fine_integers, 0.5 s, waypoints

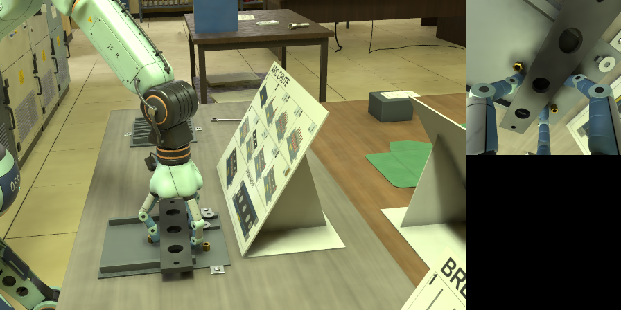R 456 -356 26, 0 0 -100, 100 0 0, 70, tips 0 -44 147, 36 22 147, -36 22 147. Base. Camera 448 -1238 530, 12 92 -37, 99 -14 -3
45604,-35572,2556,22196,22165,11,7003,0,-4422,14668,3633,2246,14665,-3572,2232,14654,0,0,0

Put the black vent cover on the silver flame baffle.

45601,-35294,5210,22191,22162,18,5352,0,-3522,14568,3152,1493,14567,-3094,1478,14556,-4,-4,0
